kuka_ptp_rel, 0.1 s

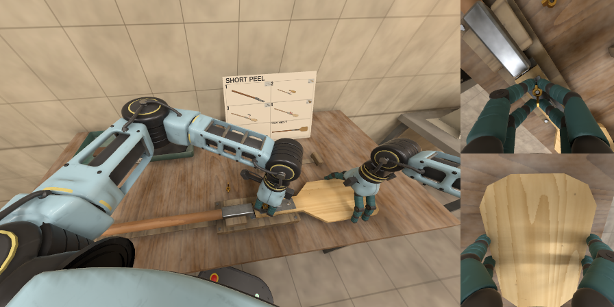R joints 105 57 -120 103 -86 71 18, 470 -280 861, 0 0 -100, -90 -43 0, 112, tips 19 -74 125, 19 77 124, -19 77 123, -19 -75 124. L joints 89 15 -95 110 -93 85 84, 348 -25 893, 0 0 -100, 98 -18 0, 1, tips 19 7 132, 19 -10 132, -19 -7 132, -19 10 132. Torso joints 661. Base. Head 17 49. Camera 127 22 1358, 63 20 -75, 30 -96 0

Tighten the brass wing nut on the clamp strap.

L: PTP_REL {A1 0.15, A2 0.05, A3 -0.12, A4 0.10, A5 0.12, A6 -0.10, A7 -12.73}
L: GRIP(0.0)
L: SET_thumb({thumb_x 0.0, thumb_y -9.0, thumb_z -5.6})
L: SET_index({index_x 0.0, index_y 13.6, index_z -8.7})
L: SET_middle({middle_x 0.0, middle_y 13.2, middle_z -8.8})
L: SET_ring({ring_x 0.0, ring_y -13.3, ring_z -9.1})
